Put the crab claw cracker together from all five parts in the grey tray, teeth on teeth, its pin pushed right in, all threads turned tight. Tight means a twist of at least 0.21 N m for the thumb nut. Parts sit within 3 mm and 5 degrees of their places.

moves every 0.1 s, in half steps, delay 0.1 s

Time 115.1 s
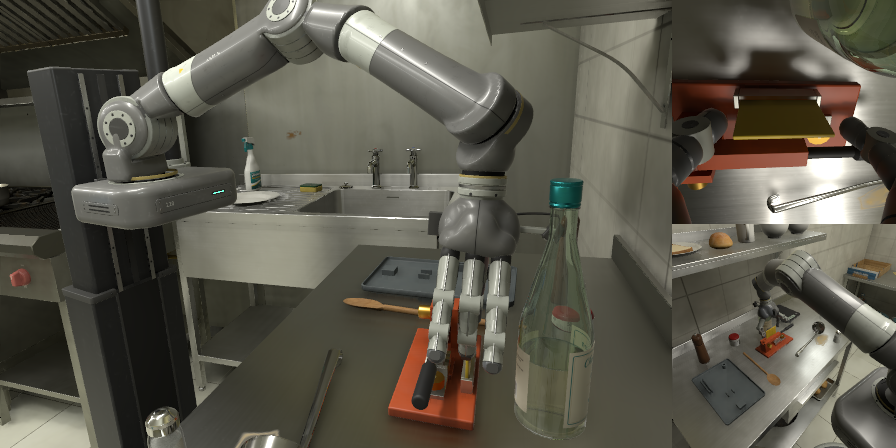C515 R544572391492599492467489406094t500441676i530619662m500558678r470620661e487464462

R487460507500500497500
R478454514499500496500r500505496
R466448523499500496500
R454446530500500494500i500501499r500505496
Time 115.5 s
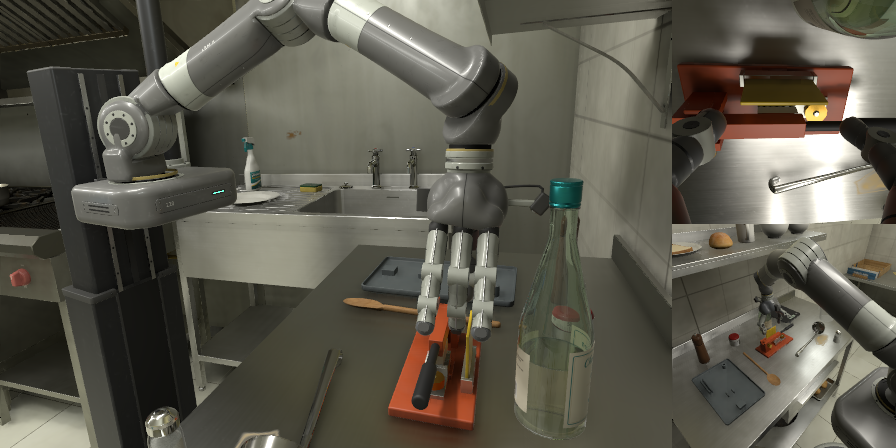C515 R540563394495599491467489406095t500440676i530624658m500558678r470620661e484456466

R447448535r500504496
R443448536r500502498
R447452535501500504500
R454458530502500507500
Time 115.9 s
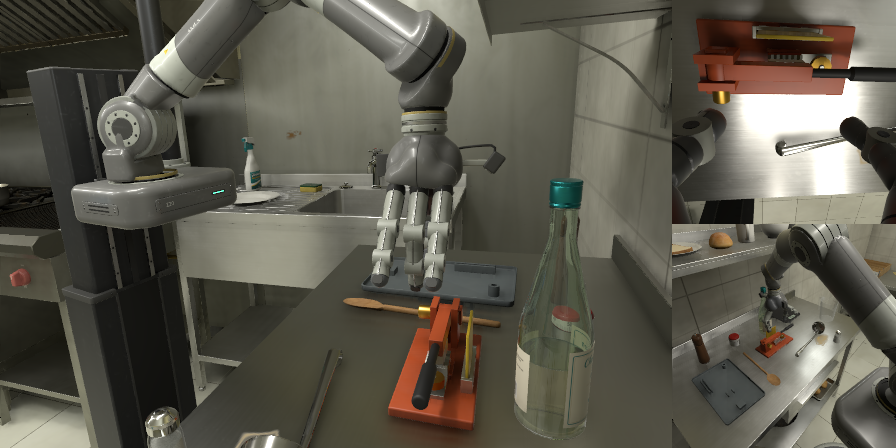C515 R529551402497600491466490406095t500439676i530623658m500558678r470624657e474439474

R464468523502502510500i500502498
R476480516
R489488509502500507500
R496496501501500504500
